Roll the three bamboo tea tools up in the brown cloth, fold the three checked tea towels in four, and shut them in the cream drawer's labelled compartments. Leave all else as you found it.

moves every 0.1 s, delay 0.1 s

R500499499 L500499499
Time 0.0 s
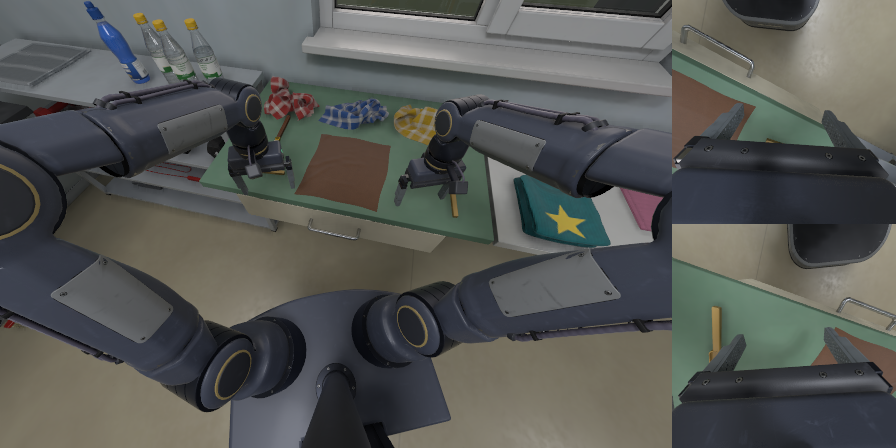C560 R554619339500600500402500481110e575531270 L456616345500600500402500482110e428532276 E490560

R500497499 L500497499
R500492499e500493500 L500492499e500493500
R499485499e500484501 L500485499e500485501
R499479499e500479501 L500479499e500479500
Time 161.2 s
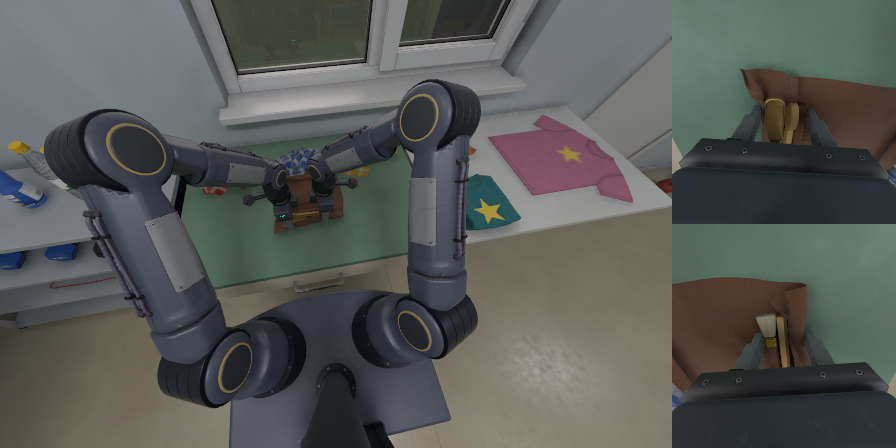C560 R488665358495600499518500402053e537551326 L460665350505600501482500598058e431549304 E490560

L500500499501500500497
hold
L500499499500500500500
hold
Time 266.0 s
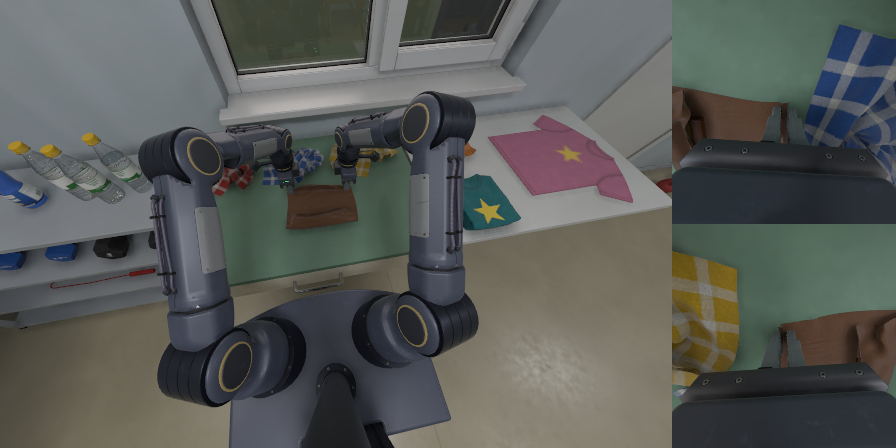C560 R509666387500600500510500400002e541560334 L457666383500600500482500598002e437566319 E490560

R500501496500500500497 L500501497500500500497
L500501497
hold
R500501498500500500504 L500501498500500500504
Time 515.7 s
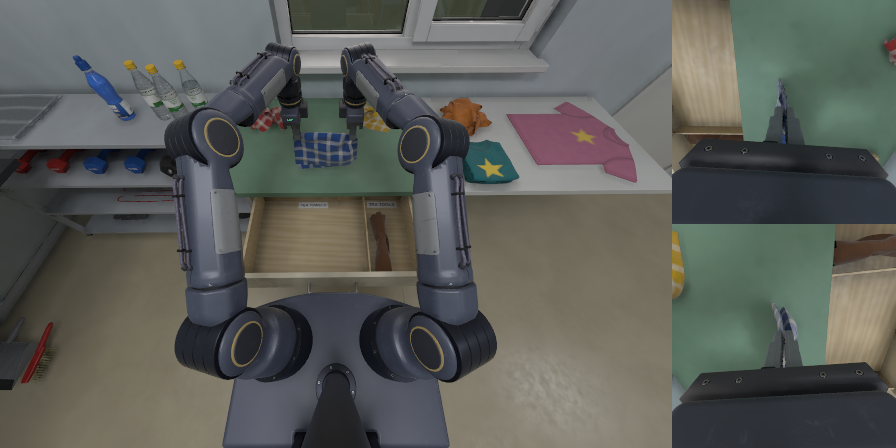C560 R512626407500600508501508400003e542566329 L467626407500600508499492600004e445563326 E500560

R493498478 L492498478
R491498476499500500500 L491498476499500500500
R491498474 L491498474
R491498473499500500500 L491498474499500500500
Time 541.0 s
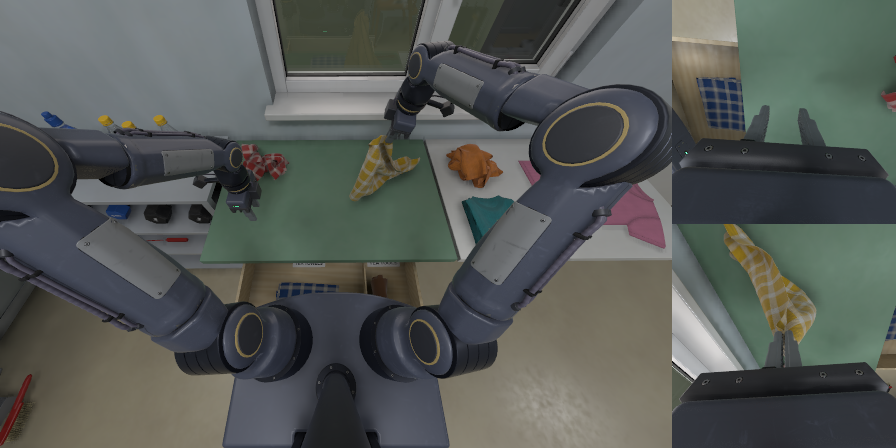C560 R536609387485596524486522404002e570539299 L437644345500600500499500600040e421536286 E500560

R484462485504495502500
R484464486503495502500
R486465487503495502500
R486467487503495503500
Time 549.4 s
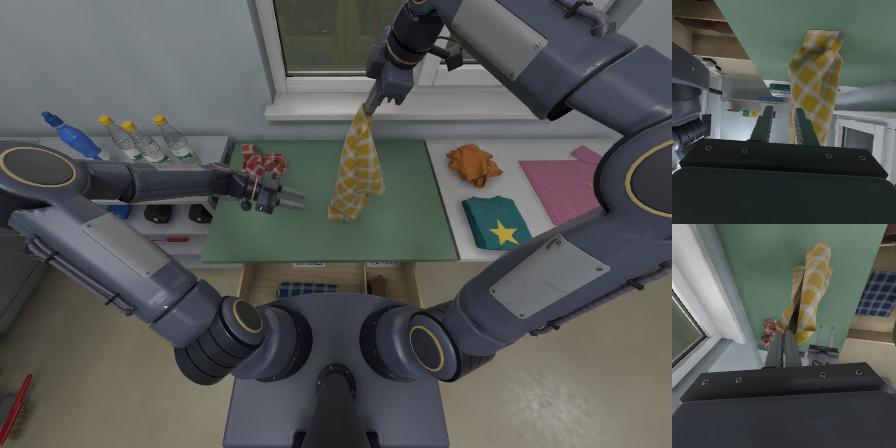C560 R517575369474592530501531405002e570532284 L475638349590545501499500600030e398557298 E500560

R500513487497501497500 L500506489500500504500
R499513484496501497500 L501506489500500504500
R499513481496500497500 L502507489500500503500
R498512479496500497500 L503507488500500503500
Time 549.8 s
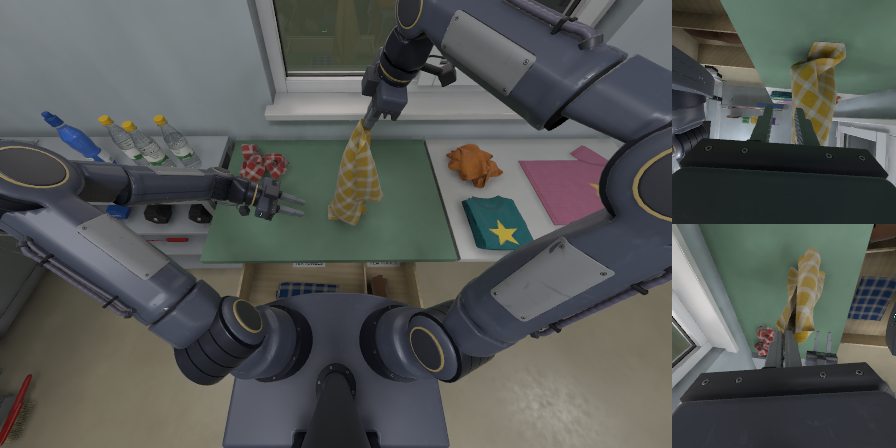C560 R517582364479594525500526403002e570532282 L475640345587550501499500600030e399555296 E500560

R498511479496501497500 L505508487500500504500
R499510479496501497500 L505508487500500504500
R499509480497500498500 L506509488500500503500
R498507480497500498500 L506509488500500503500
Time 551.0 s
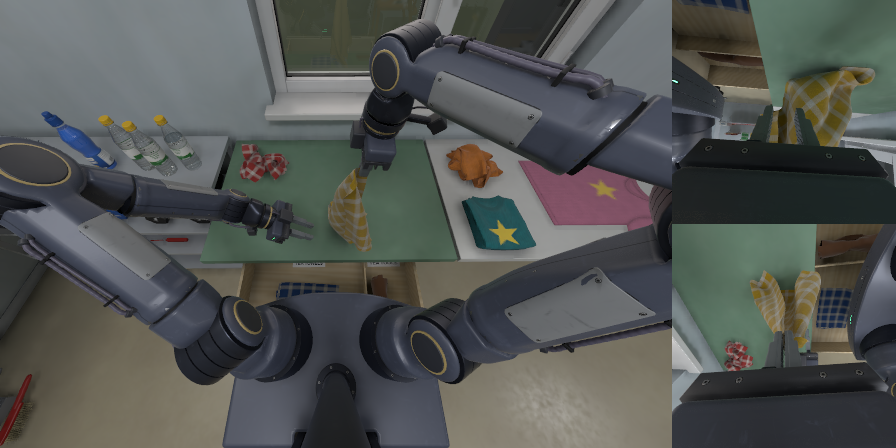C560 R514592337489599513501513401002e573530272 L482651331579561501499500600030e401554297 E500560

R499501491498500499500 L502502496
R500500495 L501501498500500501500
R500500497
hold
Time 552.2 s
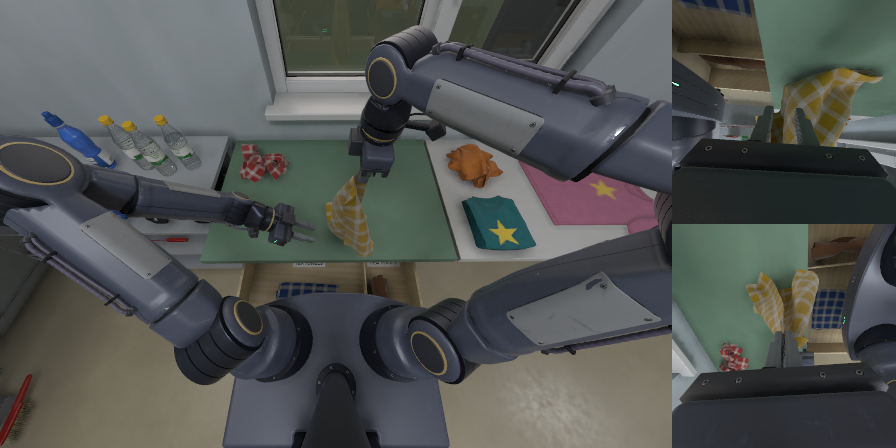C560 R514593334490599511501511401002e573530271 L482653330579562501499500600030e401554298 E500560

hold
hold
hold
hold
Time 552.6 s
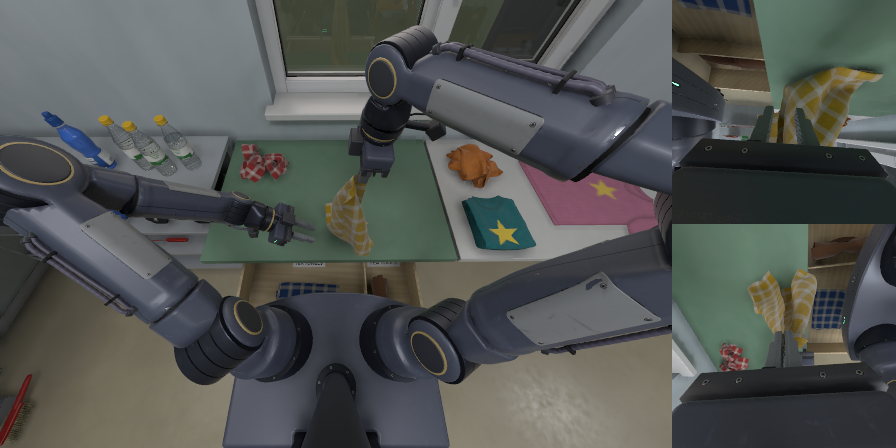C560 R514593334490599511501511401002e573530271 L482653330579562501499500600030e401554298 E500560

hold
hold
hold
hold
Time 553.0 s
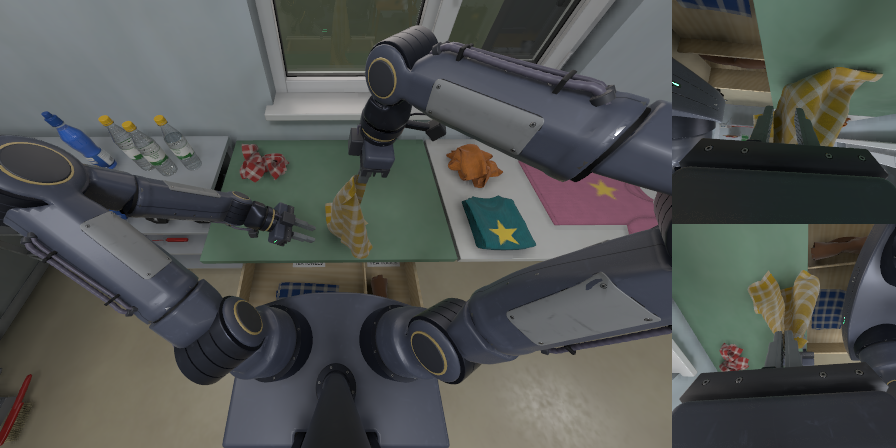C560 R514593334490599511501511401002e573530271 L482653330579562501499500600030e401554298 E500560

hold
hold
hold
hold
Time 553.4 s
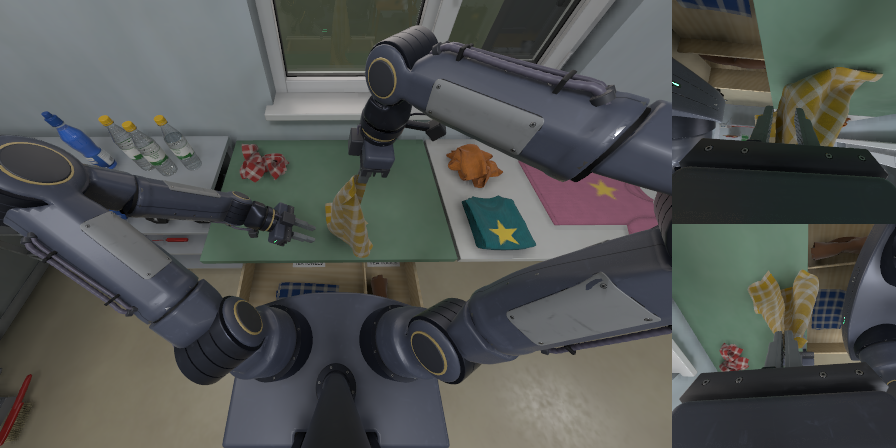C560 R514593334490599511501511401002e573530271 L482653330579562501499500600030e401554298 E500560

hold
hold
hold
hold
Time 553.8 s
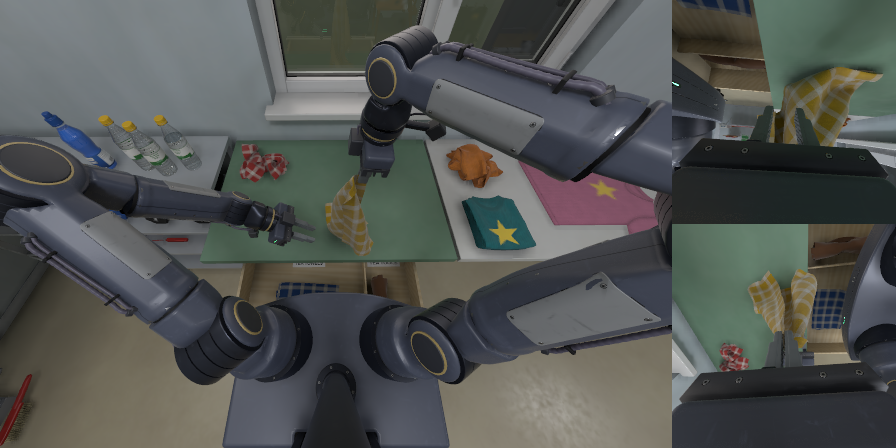C560 R514593334490599511501511401002e573530271 L482653330579562501499500600030e401554298 E500560

hold
hold
hold
hold
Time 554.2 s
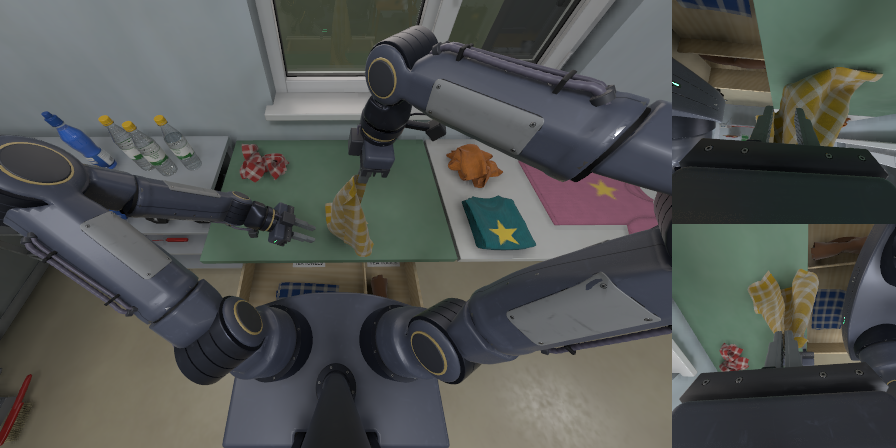C560 R514593334490599511501511401002e573530271 L482653330579562501499500600030e401554298 E500560

hold
hold
hold
hold
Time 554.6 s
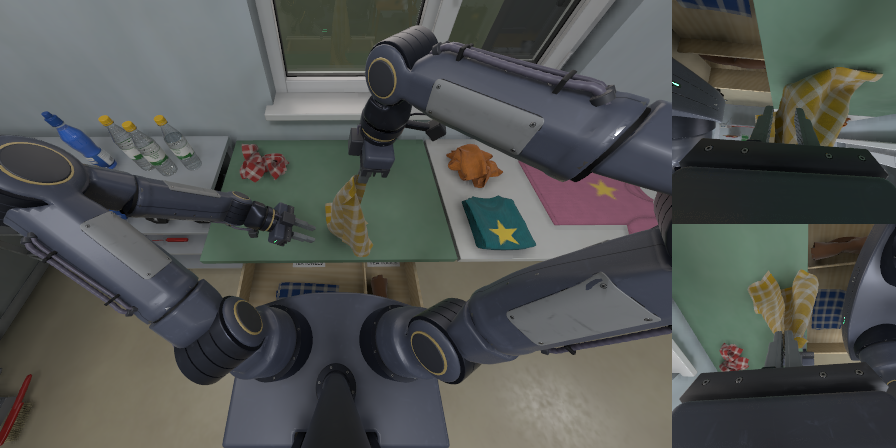C560 R514593334490599511501511401002e573530271 L482653330579562501499500600030e401554298 E500560

hold
hold
L504498498500503497496
L508497498499507495500e501507510
L511496499499510492500e502511516
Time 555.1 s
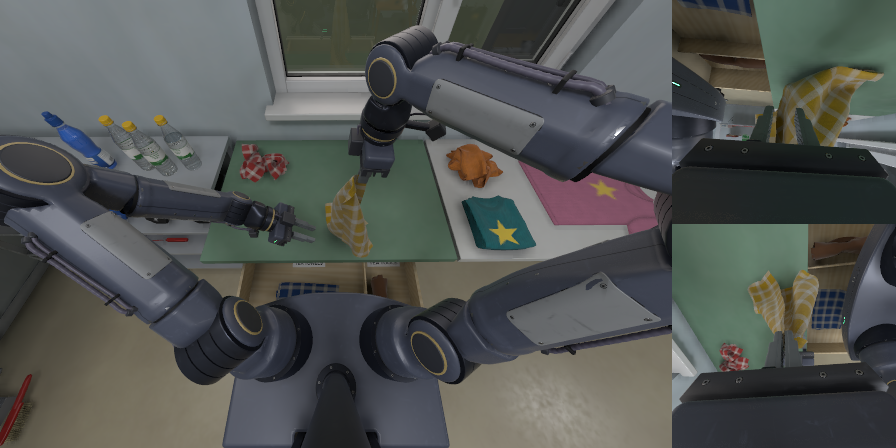C560 R514593334490599511501511401002e573530271 L483652330580561499501500600030e401555299 E500560

L514495498498512490500e500516519
L516495498498513489500
L518494498498514489500
L518494498498513490500
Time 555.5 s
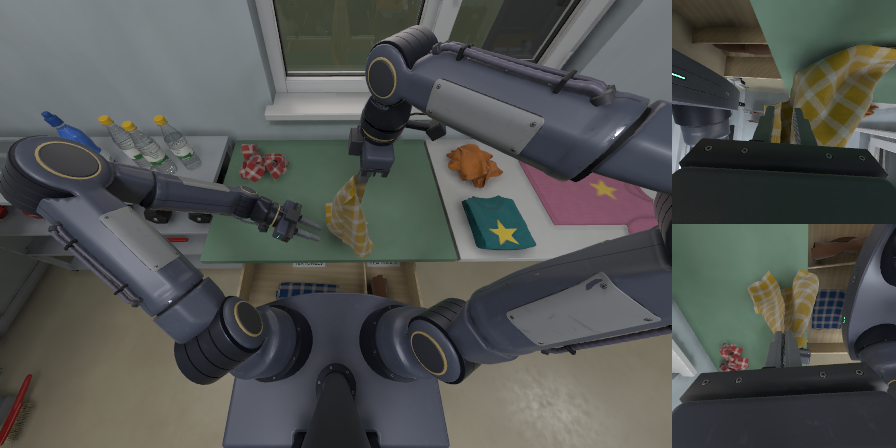C560 R514593334490599511501511401002e573530271 L489651330586549484518502598026e401562306 E500560

L518495497498511491500
L517497497499508493500
L515498498499505495500
L514499497500503497500
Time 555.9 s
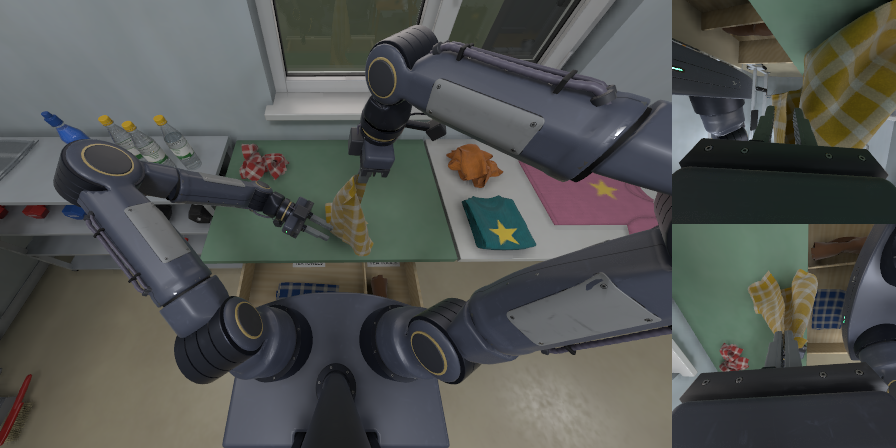C560 R514593334490599511501511401002e573530271 L496649329587537468534501594026e403570315 E500560

L513500496
L513502495
L513504494
L512505494
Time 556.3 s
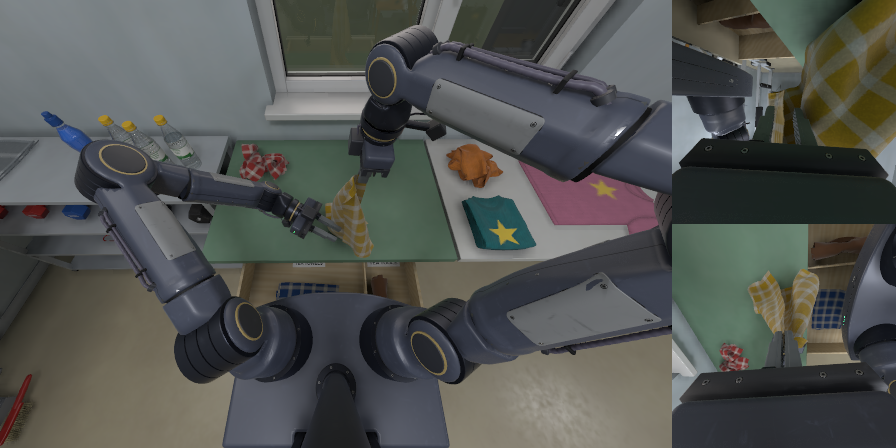C560 R514593334490599511501511401002e573530271 L502649328587534465537500593026e405573318 E500560

L512505494
L511505494
L509504494
L507503496
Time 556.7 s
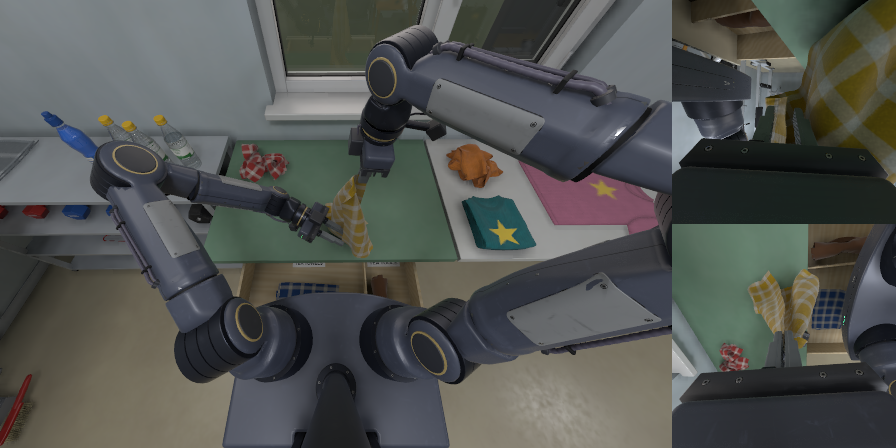C560 R514593334490599511501511401002e573530271 L507652326587534465537500593026e406576321 E500560

L505502497
hold
hold
L500500499
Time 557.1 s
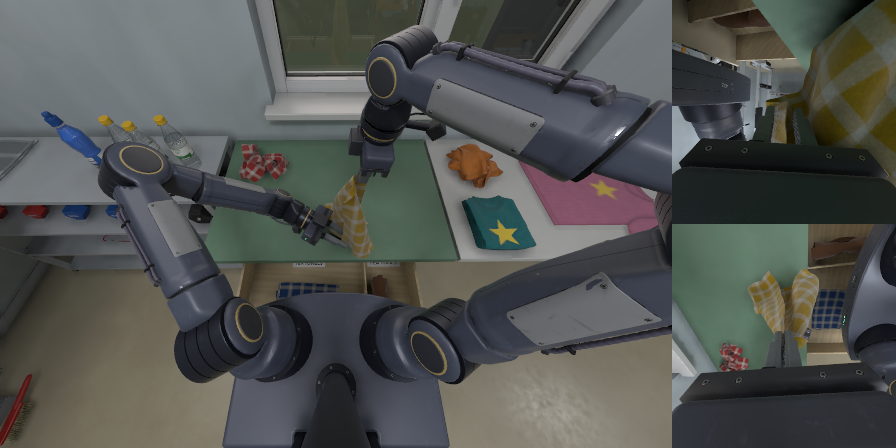C560 R514593334490599511501511401002e573530271 L509653325587534465537500593026e407577322 E500560

hold
hold
hold
hold
hold
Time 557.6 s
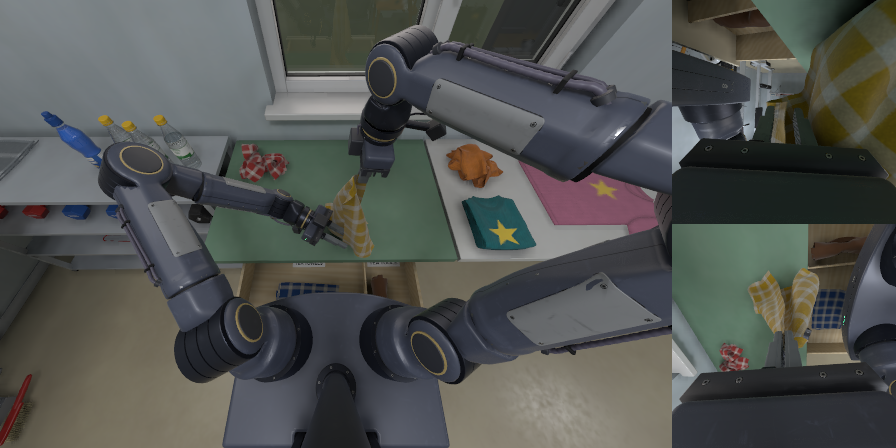C560 R514593334490599511501511401002e573530271 L509653325587534465537500593026e407577322 E500560

hold
hold
hold
L500499499500500500493
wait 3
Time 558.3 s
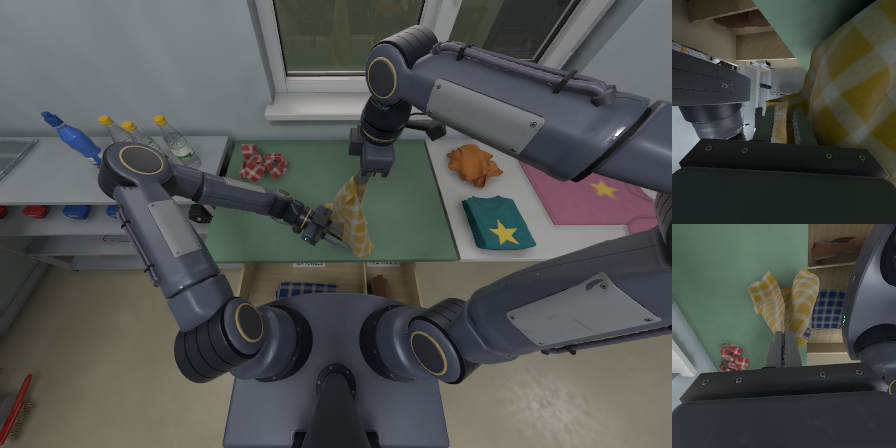C560 R514593334490599511501511401002e573530271 L509653325587534465537500593026e407577322 E500560

hold
hold
L500500499500500500492
hold
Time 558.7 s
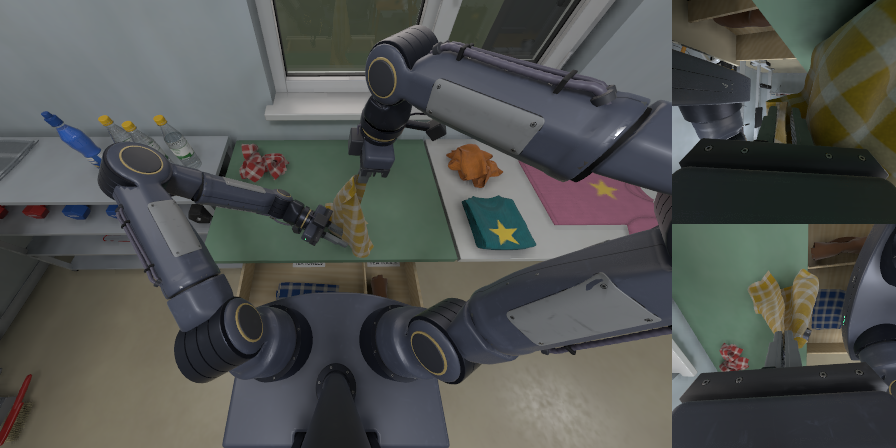C560 R514593334490599511501511401002e573530271 L509653325587534465537500593019e407577322 E500560

L500499499500500500496
hold
L501499499500500500497
hold
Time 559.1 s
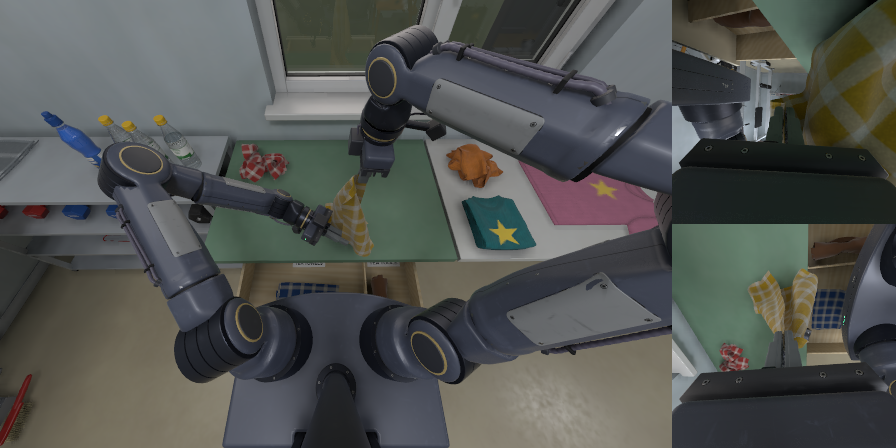C560 R514593334490599511501511401002e573530271 L509653325587534465537500593003e407577322 E500560

hold
hold
hold
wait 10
R501499499 L496498499501499501500
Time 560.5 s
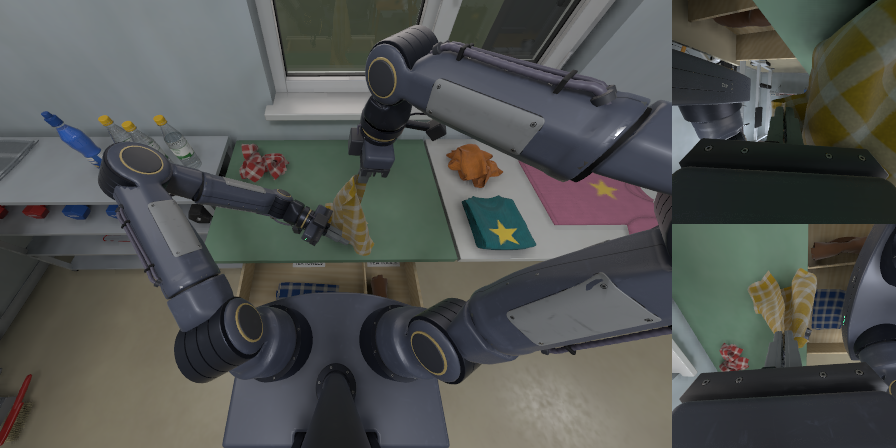C560 R514593334490599511501511401002e573530271 L509653325587534465537500593002e407577322 E500560

R502498500500499500500 L492495499501498503500
R502497501 L489492499501497504500
R503497502500499499500 L487491498502497505500
R504496502500498499500 L484489498502496506500
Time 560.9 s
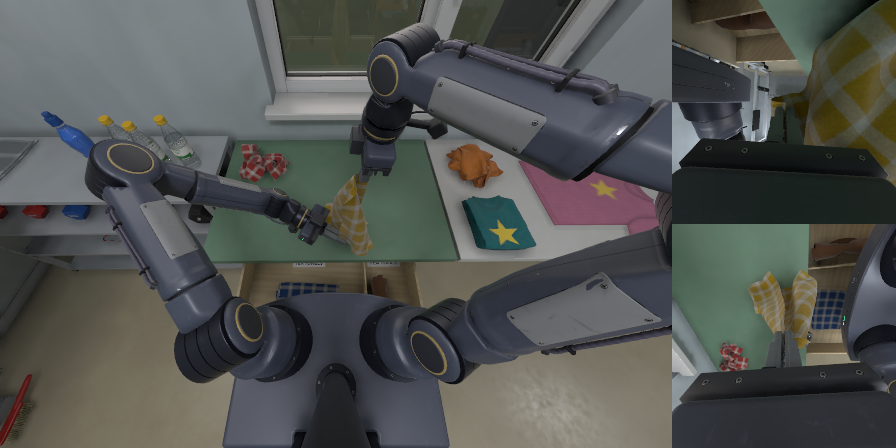C560 R514592335490599510502511401002e573530271 L506651324587538468534500594002e406573319 E500560

R504496502500498499500 L482488498502495506500
R504496502500498499500 L482487498502495506500
R503496503501497499500 L483485499503495507500
R504495503 L482481499503495509500e508463467
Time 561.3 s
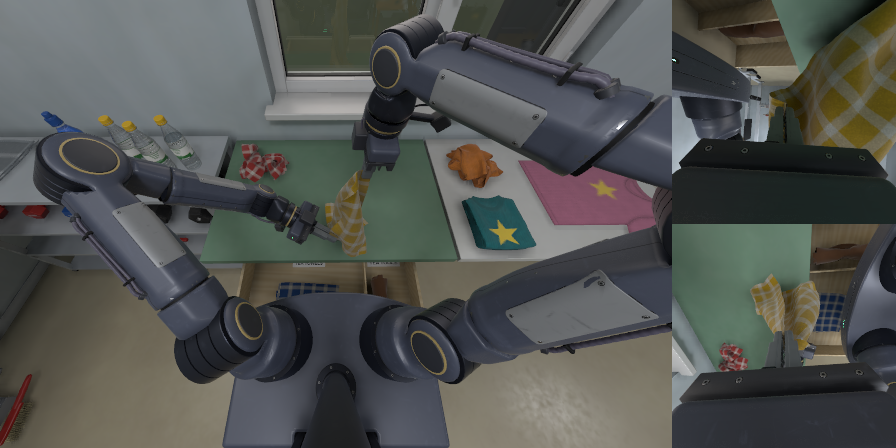C560 R516591336491599510504511401002e573530272 L499646324585546475528500596002e404562309 E500560

R505494502500498499500 L481478499503494510500e512460461
R505494503500497499500 L480474500504493511500
R505494504501497498500 L479469500504493512500
R506494504501497498500 L479466500504493514500
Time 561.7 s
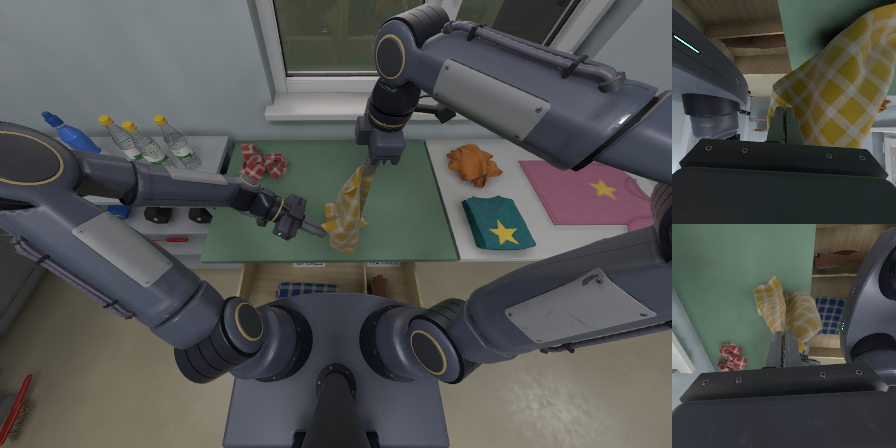C560 R517589338492599510508511401002e573530272 L490637324579560486519498598002e409545292 E500560

R506493504501497499500 L479464500505493515500
R505493504501497499500 L479463501505492515500
R505493503501497499500 L480463501504492515500
R504494503501497499500 L483464501502492515500
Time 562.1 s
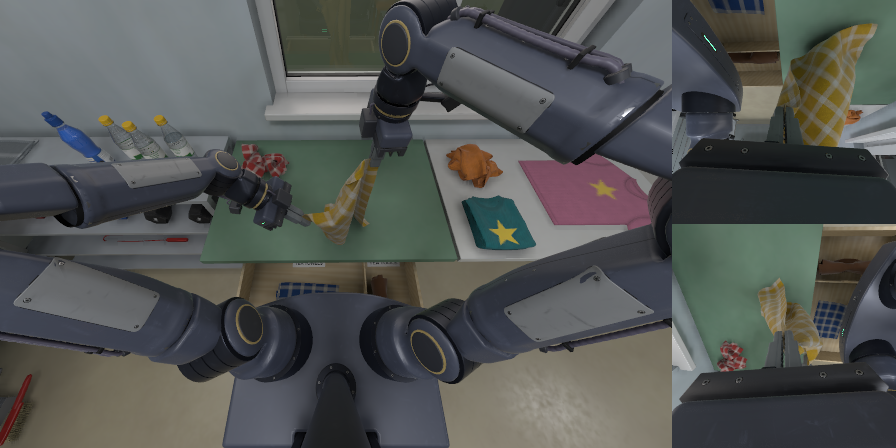C560 R519586340494599512513512402002e573530273 L481622325565576499508495600002e418532266 E500560

R504494504501498499500 L487466501501492514500
R504494504501498499500 L489468502501493513500
R504494502501498499500 L490469502500493513500
R503494502500497499500 L491468502500492514500
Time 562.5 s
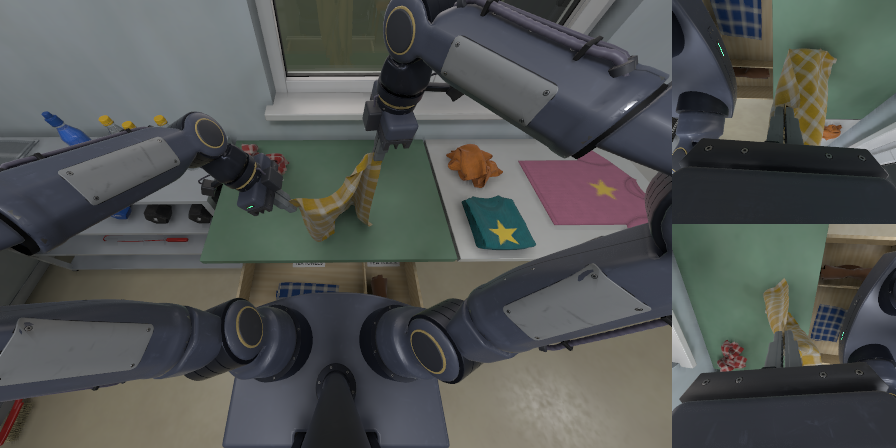C560 R521584342495599512517513402002e573530274 L474607325547588507498493600002e422530251 E500560

R502494502500497499500 L492467502500492515500
R502494503501497499500 L492466503499492515500
R503494502501498499500 L493468503499492515500
R503494502500498499500 L493468503500492515500
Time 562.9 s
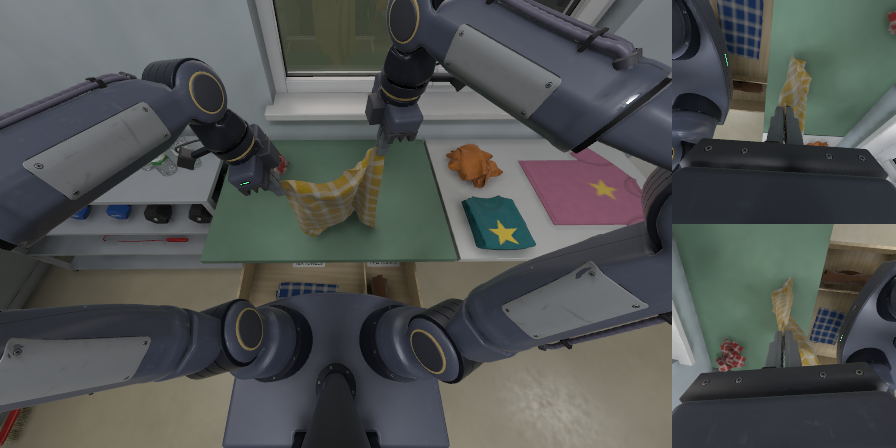C560 R522581344496599513521514403002e573530274 L470593327526596511488492599002e422530250 E500560

R503494502500498500500 L494470503500493514500
R502494502501498500500 L494473503499494513500
R502494501501498499500 L495474502499494513500
R501495501500498499500 L496476502500494511500
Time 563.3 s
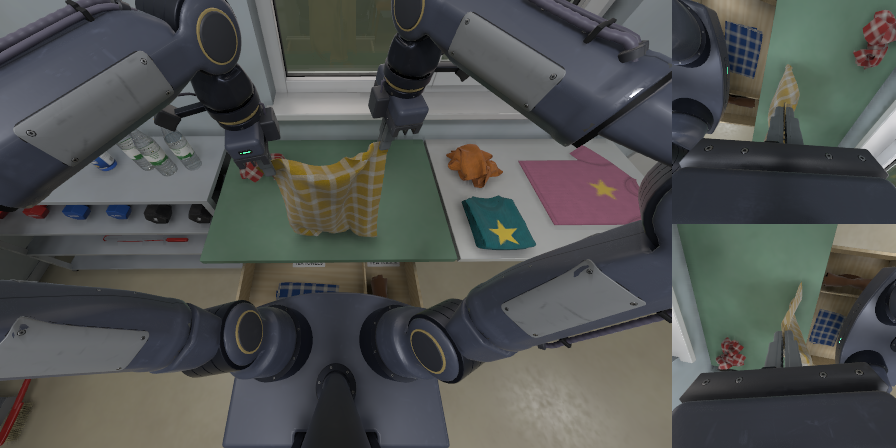C560 R524579345496599513523514404002e572530275 L467580329504599512480489597002e420531258 E500560

R501496501500498500500 L496481502500495509500
R501497500 L497486501500497507500
R501498499 L498489500500498505500
R501499499 L499494499
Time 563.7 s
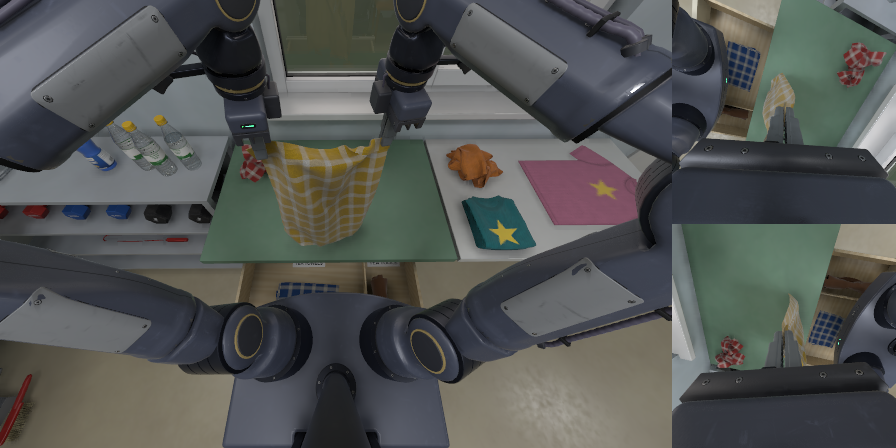C560 R524577346496599513526514404002e572530275 L466571330489599511475487596002e421531267 E500560

L500498499500499501500
hold
hold
R500499499
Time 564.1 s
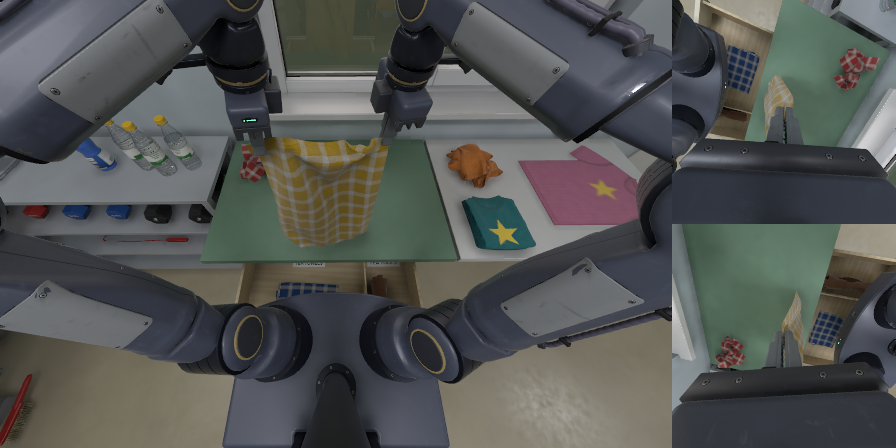C560 R524577346496599513526514404002e572530275 L465570330486598511474486595002e421532269 E500560

hold
hold
hold
hold
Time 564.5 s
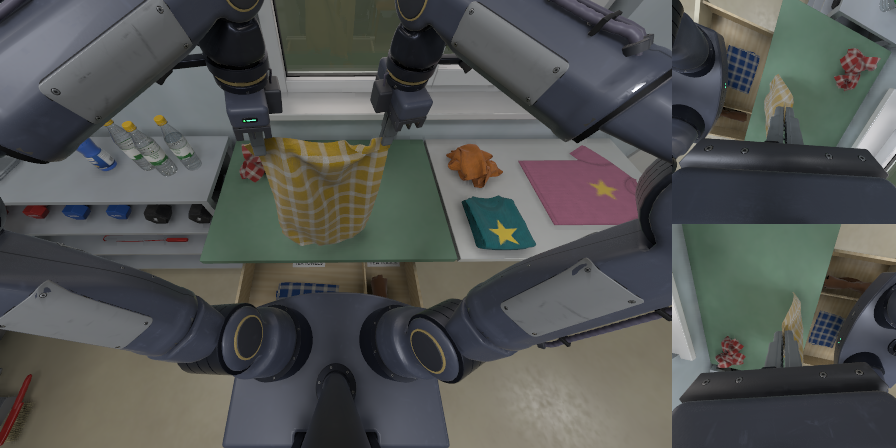C560 R524577346496599513526514404002e572530275 L465570330486598511474486595002e421532269 E500560

hold
hold
hold
hold
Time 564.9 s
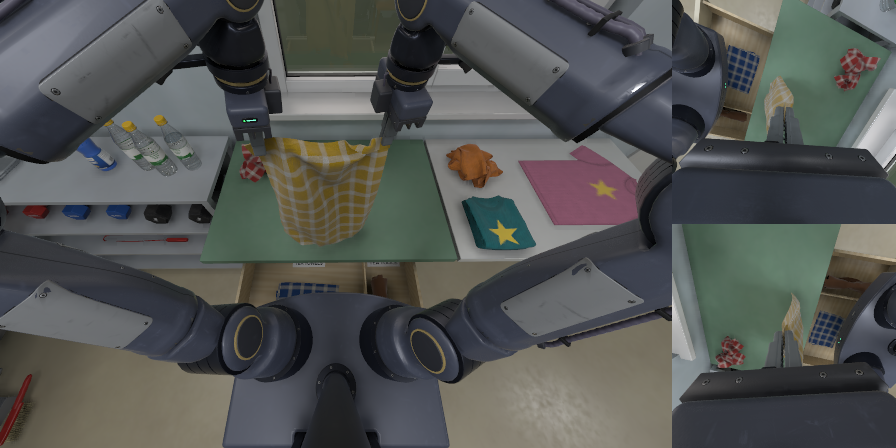C560 R524577346496599513526514404002e572530275 L465570330486598511474486595002e421531269 E500560

hold
hold
hold
hold
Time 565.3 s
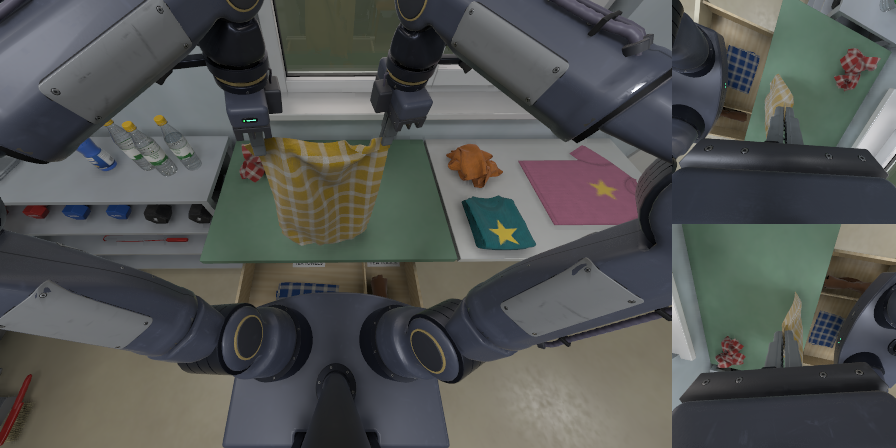C560 R524577346496599513526514404002e572530275 L465570330486598511474486595002e421531269 E500560

hold
hold
hold
hold
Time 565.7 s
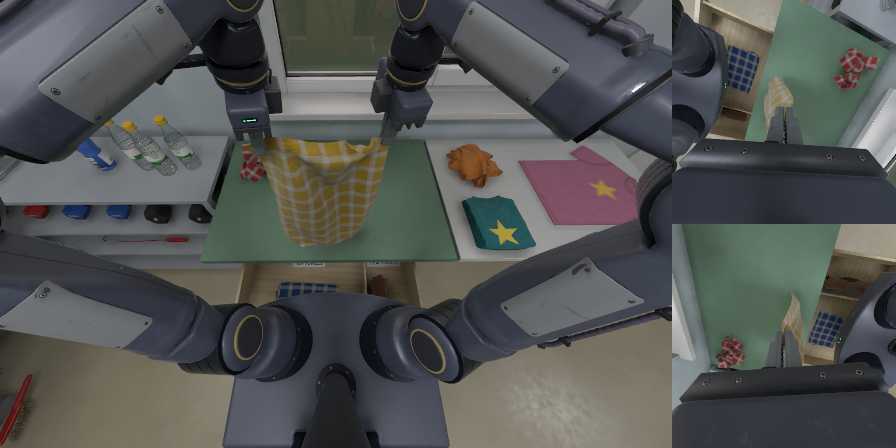C560 R524577346496599513526514404002e572530275 L465570330486598511474486595002e421531269 E500560

hold
hold
hold
hold
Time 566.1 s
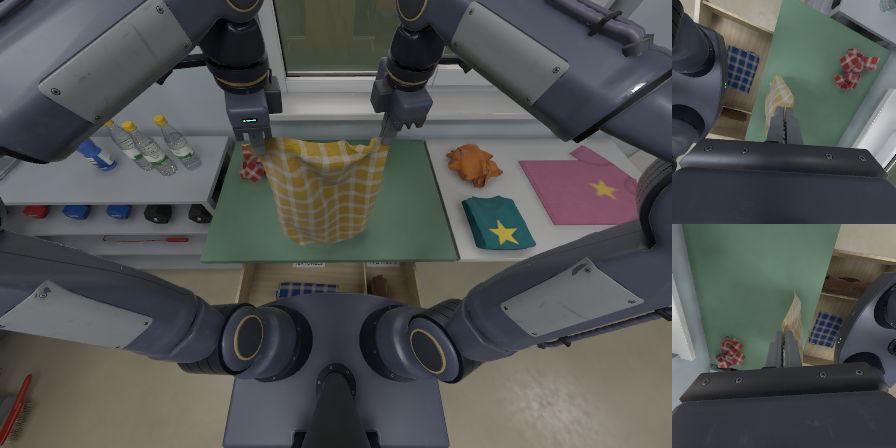C560 R524577346496599513526514404002e572530275 L465570330486598511474486595002e421531269 E500560

hold
hold
hold
hold
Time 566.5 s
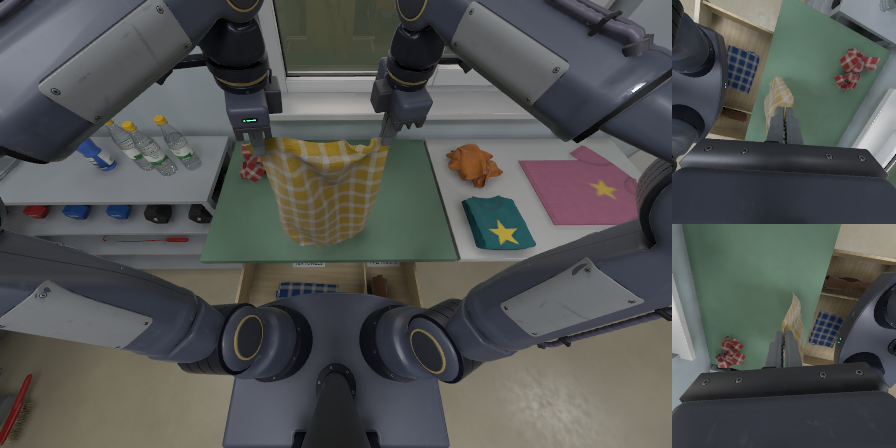C560 R524577346496599513526514404002e572530275 L465570330486598511474486595002e421531269 E500560

hold
R501499499499499499500 L499499498499500500500
R501499499497499499500 L499499498497500499500
R501499499496500499500 L499499499495500498500
R502499500495500498500 L498499499495500498500
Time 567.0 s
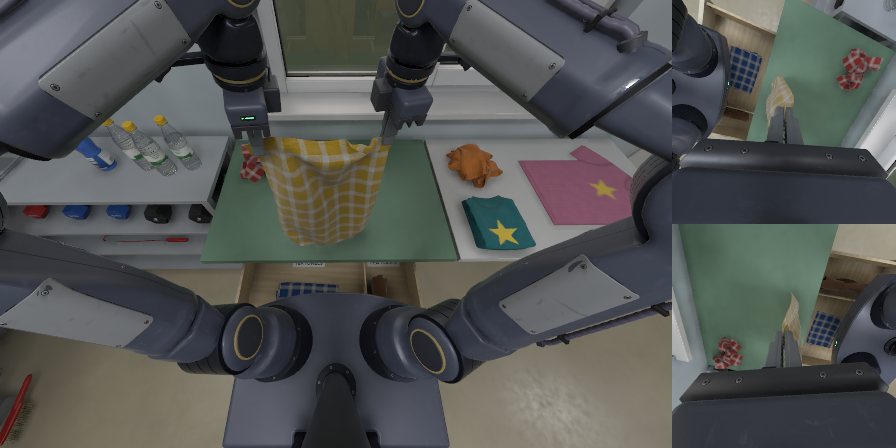C560 R524577346497599511526511404002e572530277 L465569330487599507474489596002e421532270 E500560

R502499499493500498500 L498498498494500499500
R502498499492500498500 L498498497493500499500
R503498500492500498500 L498498498492500498500
R503498500492500498500 L497499498492500498500
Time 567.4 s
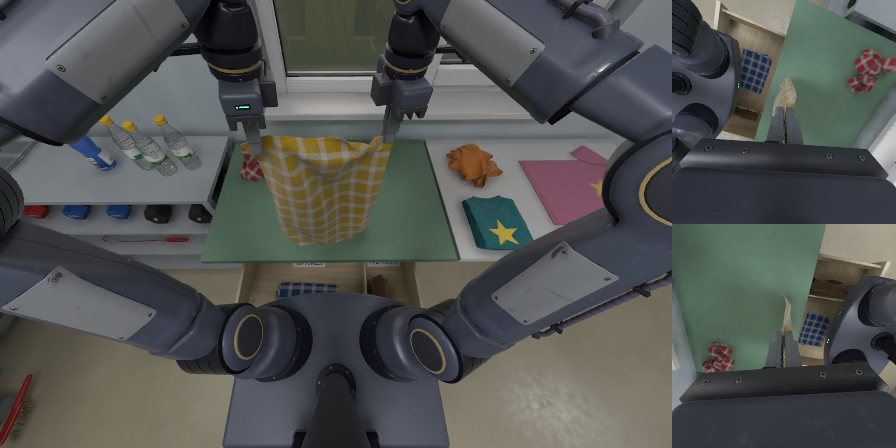C560 R525577346500600500526500404002e569531282 L464569329489599498474499597002e421532274 E500560

R503498499493500498500 L497499498492500498500
R503499499493500498500 L498499498493500498500e506499505
R502499499494500498500 L499499499493500498500e514495498
R502499499494500498500 L499498498495500499500e518492492
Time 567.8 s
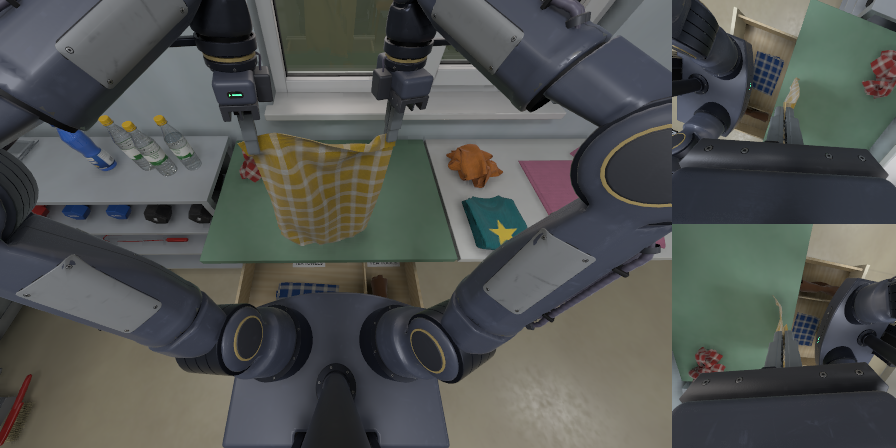C560 R527576346503599490526489404002e567532287 L463569329493599486474511596002e422533277 E500560

R502499499495500499500 L499498498496500499500e518492491
R501499499497500499500 L498499498e516494492
L498499499498499499500e511496495
L499499499499499500500
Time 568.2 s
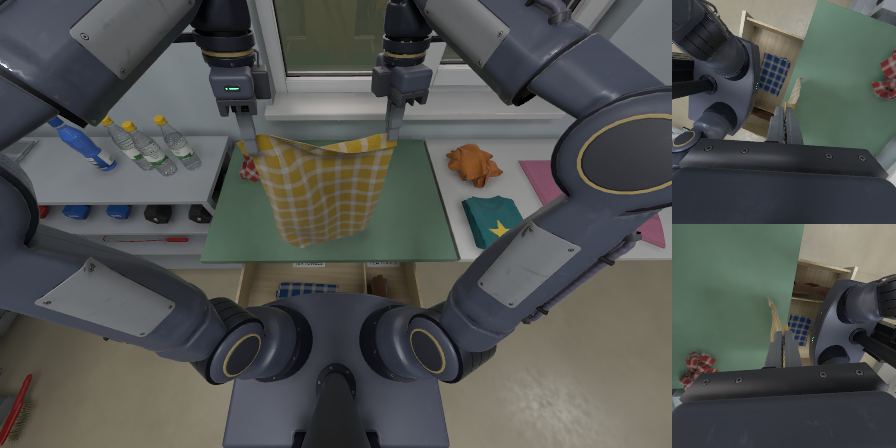C560 R527576347505599484526483405002e565534291 L463568329494598481475517595002e429530273 E500560

hold
hold
hold
hold
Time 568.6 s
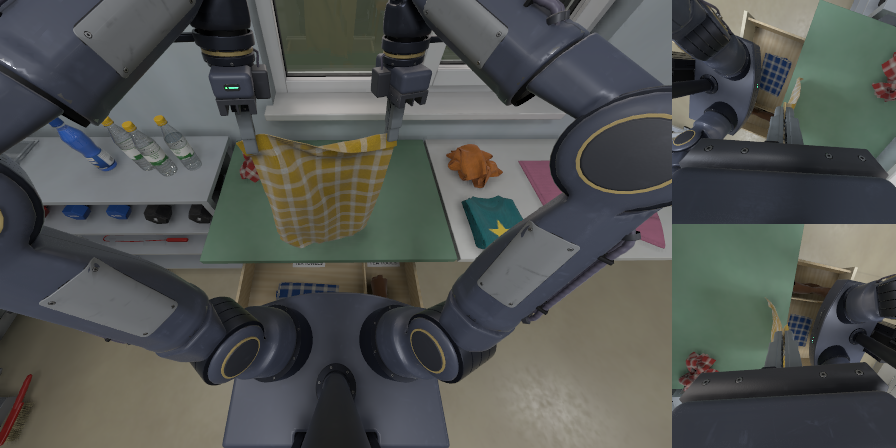C560 R527576347505599484526483405002e565534291 L463569329494598480474517595002e430529273 E500560

hold
hold
hold
hold
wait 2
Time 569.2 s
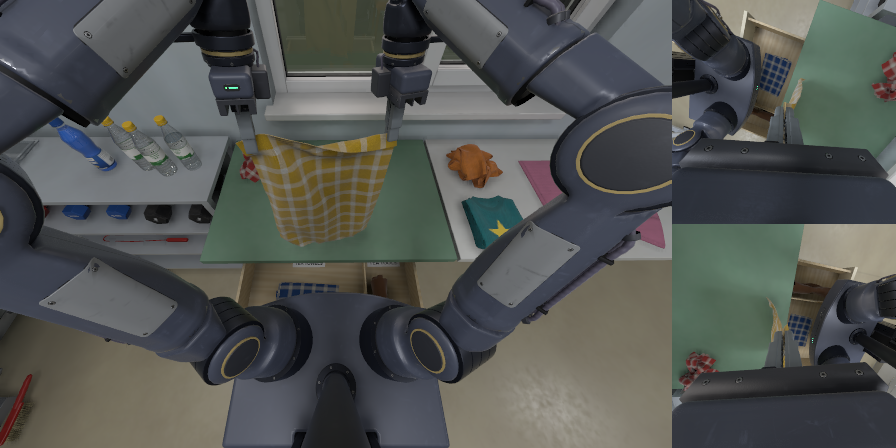C560 R527576347505599484526483405002e565534291 L462569329494598480474517595002e430529273 E500560

hold
hold
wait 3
R502499505502500501500 L501498504502500501500
R504498511504500501500 L503498511504500503500
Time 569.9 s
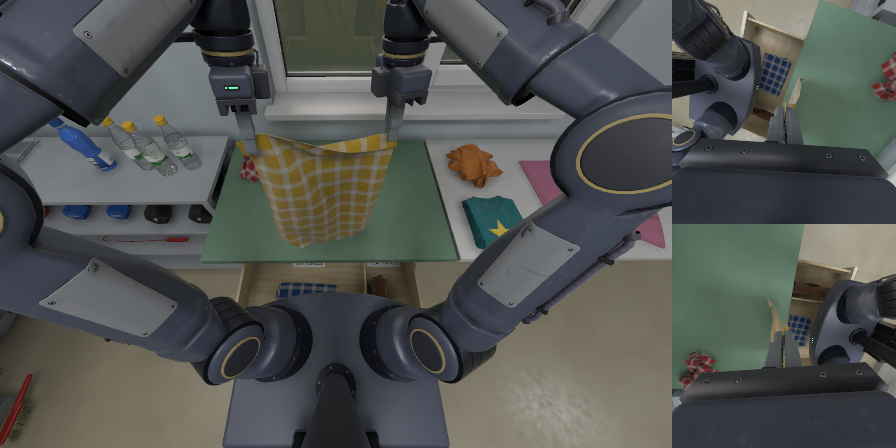C560 R527576347505599484526483405002e565534291 L462569329494598480474517595002e430529273 E500560

R505497518506500502500 L505498518506500505500
R506497522508500502500 L505498522507500506500
R507496525510500502500 L505497525509500506500
R507496527511500503500 L505497527510500506500
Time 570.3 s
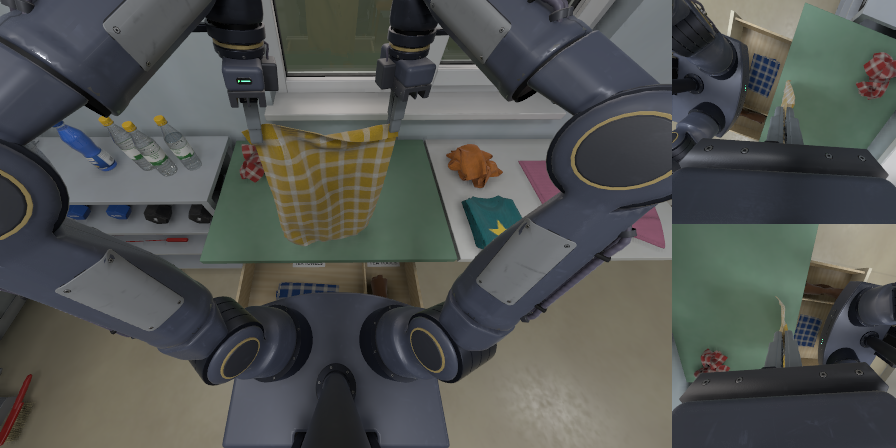C560 R529575354502600492526492404002e565534292 L464568336488599488473508596002e434529277 E500560

R506496529511500503500 L505497528510500507500
R505497529511500503500 L505497528510500507500
R504498527511500502500 L503498527510500506500
R502497526510500502500 L501498526509501505500
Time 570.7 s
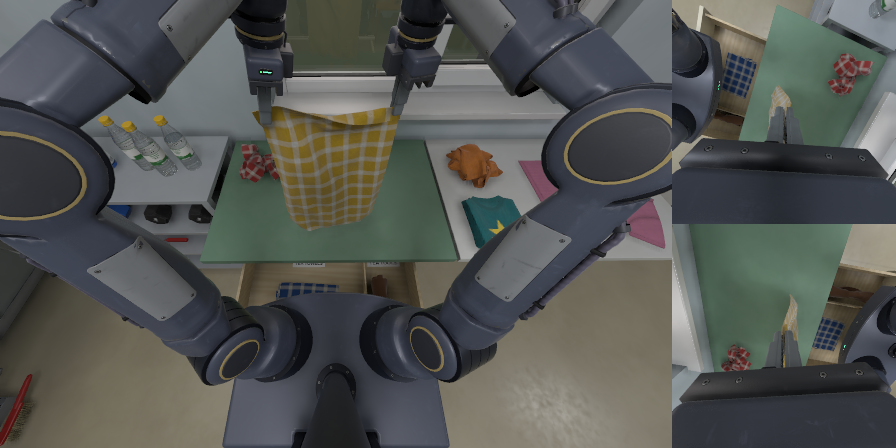C560 R531574367498600508526508404002e565535294 L466567349478597502473492596002e440530283 E500560

R500498525510500502500 L499499525509501504500
R498500525509500503500 L498500525509500503500
R495500524509500503500 L496500524509500502500
R493500526509500502500 L494500526509500502500
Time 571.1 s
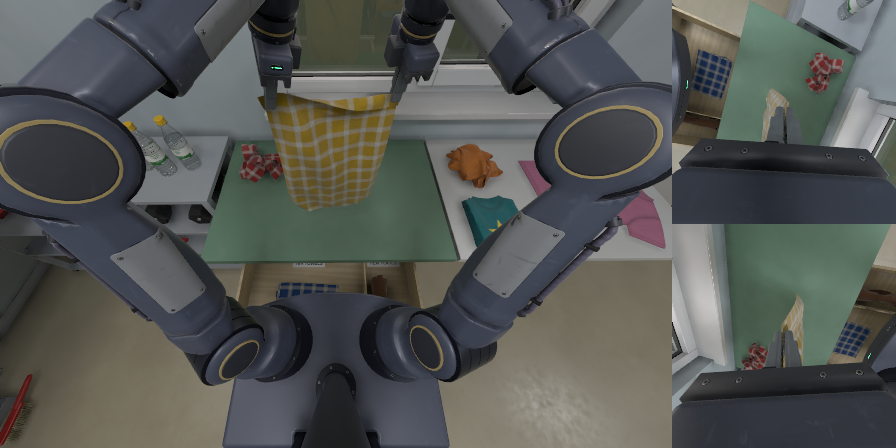C560 R532574378494597521526522406002e565536296 L466567361472595515475478594002e443531287 E500560

R492499525509500502500 L492500525509500502500
R491500524509500502500 L491500524509500502500
R492500522508500502500 L491500522508500502500
R492501520507500502500 L492501520507500502500
